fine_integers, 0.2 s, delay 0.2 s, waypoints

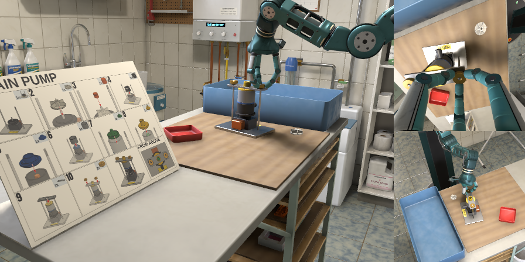R 601 163 176, -1 0 -100, -81 58 1, 22, tips 0 -19 152, 17 10 152, -17 10 152. Base. Camera -92 1160 371, 67 -68 -29, -71 -70 2
60150,16301,17639,14327,-27852,-133,2233,0,-1925,15177,1698,980,15204,-1692,977,15208,0,0,0

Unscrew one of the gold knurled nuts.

60084,16213,17695,23331,-21069,-104,773,0,-1616,15090,1291,776,15103,-1291,776,15113,-50,0,5
